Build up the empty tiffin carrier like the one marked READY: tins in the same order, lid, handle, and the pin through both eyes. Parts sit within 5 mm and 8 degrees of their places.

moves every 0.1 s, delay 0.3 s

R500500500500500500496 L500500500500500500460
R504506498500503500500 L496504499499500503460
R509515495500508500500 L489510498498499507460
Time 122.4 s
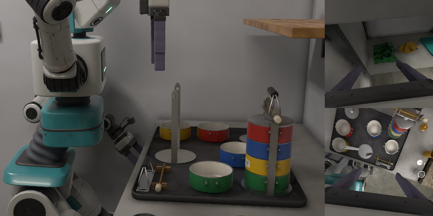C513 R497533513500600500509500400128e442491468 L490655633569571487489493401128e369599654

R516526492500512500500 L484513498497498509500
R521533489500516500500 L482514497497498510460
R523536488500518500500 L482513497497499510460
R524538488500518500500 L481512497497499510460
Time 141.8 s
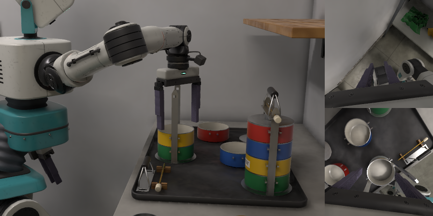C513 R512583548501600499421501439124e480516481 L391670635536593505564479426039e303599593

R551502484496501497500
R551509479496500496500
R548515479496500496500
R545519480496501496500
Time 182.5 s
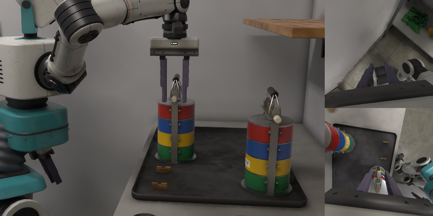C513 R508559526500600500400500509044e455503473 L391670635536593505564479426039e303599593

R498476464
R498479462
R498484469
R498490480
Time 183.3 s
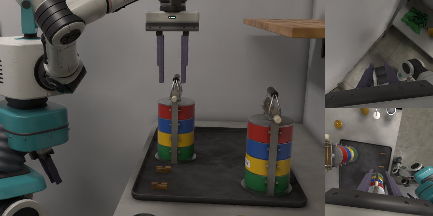C513 R506542506500600501400500509044e446503470 L391670635536593505564479426039e303599593

hold
hold
hold
hold
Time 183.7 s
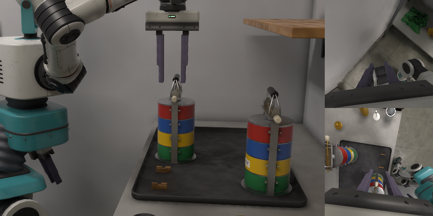C513 R506542505500600500400500509044e446503470 L391670635536593505564479426039e303599593

hold
hold
hold
hold
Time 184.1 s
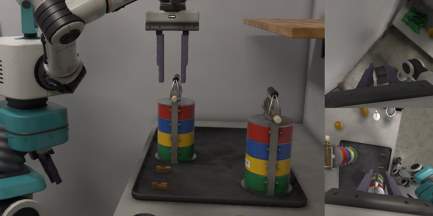C513 R506542505500600500400500509044e446503470 L391670635536593505564479426039e303599593

hold
hold
hold
hold
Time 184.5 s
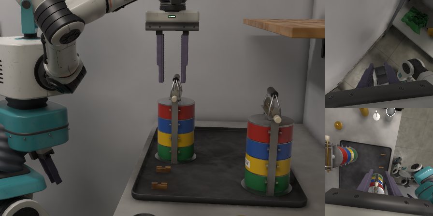C513 R506542505500600500400500509044e446503470 L391670635536593505564479426039e303599593

done
